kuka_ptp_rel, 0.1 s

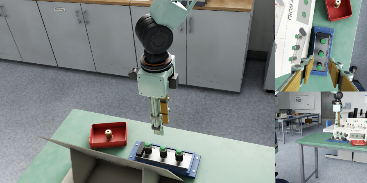R joints -37 45 97 0 38 37, 687 487 196, 0 0 -100, 0 -100 0, 45. Torso joints 224. Camera 435 1161 921, 34 -70 -63, -93 -35 -11

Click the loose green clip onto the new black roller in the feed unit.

END
